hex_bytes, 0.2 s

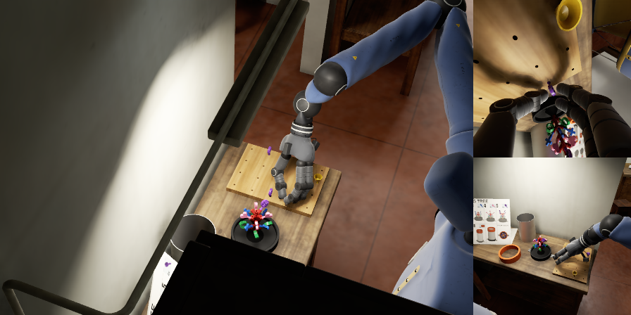R 167 1620 1187, -17 81 -56, 64 -35 -69, 13, tips 0 -19 176, 15 17 178, -15 17 178. Camera 1655, 1 78 63, 100 -2 0

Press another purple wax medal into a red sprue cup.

800800800800800800EC380081A8008007D98008007DF800
